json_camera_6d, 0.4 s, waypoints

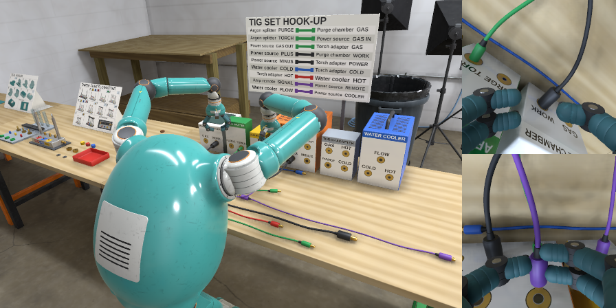R 186 -30 1478, 15 80 58, -86 -18 47, 8, tips 0 -15 130, 12 9 131, -12 13 131. L -66 -114 1608, 6 83 56, -99 10 -3, 31, tips 0 25 129, 12 -24 131, -12 -24 130. Base. Camera 762, -7 -89 -44
{"right": {"position": [0.186, -0.030, 1.478], "rotation": [-0.483, 0.572, -0.663, -0.862, -0.178, 0.475], "gripper": 0.008, "thumb": [0.000, -0.015, 0.130], "index": [0.012, 0.009, 0.131], "middle": [-0.012, 0.013, 0.131]}, "left": {"position": [-0.066, -0.114, 1.608], "rotation": [0.082, 0.555, -0.828, -0.995, 0.097, -0.033], "gripper": 0.031, "thumb": [0.000, 0.025, 0.129], "index": [0.012, -0.024, 0.131], "middle": [-0.012, -0.024, 0.130]}, "base": [0.000, 0.000, 0.000]}

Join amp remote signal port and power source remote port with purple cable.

{"right": {"position": [0.196, -0.037, 1.491], "rotation": [-0.478, 0.577, -0.662, -0.864, -0.174, 0.472], "gripper": 0.000, "thumb": [0.000, 0.003, 0.117], "index": [0.012, -0.005, 0.122], "middle": [-0.012, -0.003, 0.122]}, "left": {"position": [-0.066, -0.113, 1.607], "rotation": [0.079, 0.556, -0.827, -0.995, 0.095, -0.032], "gripper": 0.032, "thumb": [0.000, 0.025, 0.130], "index": [0.012, -0.024, 0.131], "middle": [-0.012, -0.024, 0.130]}, "base": [0.000, 0.000, 0.000]}
